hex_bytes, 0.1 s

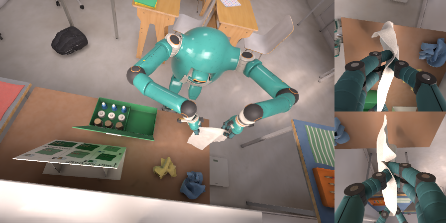R 312 754 277, 51 86 -6, 9 1 100, 0, tips 0 -4 146, 12 4 147, -12 5 147. L 454 727 257, 2 100 -5, -4 -5 -100, 0, tips 0 4 146, 12 -5 148, -12 -3 147. Base. Camera 1028, 17 89 43, 98 -18 0

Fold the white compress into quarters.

7DC7E37AC82185F825FFF80080080080080080080080080084E80E80881080183AFFF800800800800800800800800800800800800
